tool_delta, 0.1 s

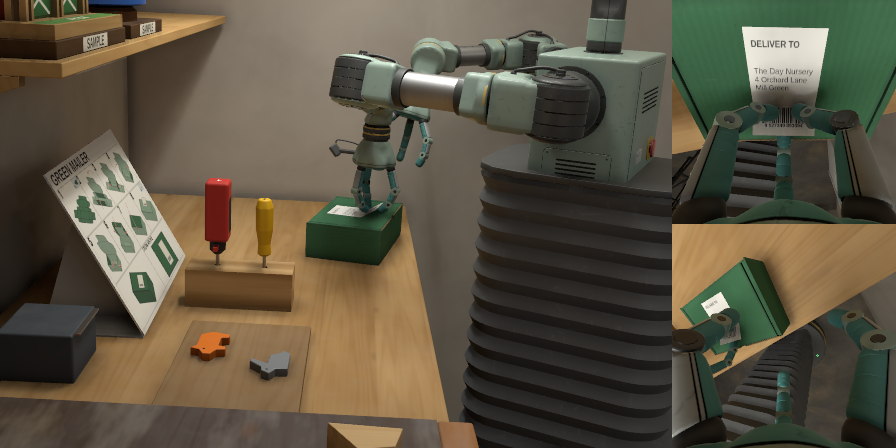R 166 398 2041, -25 95 -18, 91 29 30, 108, tips 0 -62 147, 53 31 147, -54 31 147. L 97 482 1872, -3 100 0, -25 -1 97, 23, tips 0 18 145, 13 -8 144, -21 -12 145. Base. Camera 1438, 1 27 96, 100 -5 0

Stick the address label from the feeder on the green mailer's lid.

R500500500500500500501t500500500i500500500m500500500 L501501505509484500503t500507501i509495502m499500501 B500500500
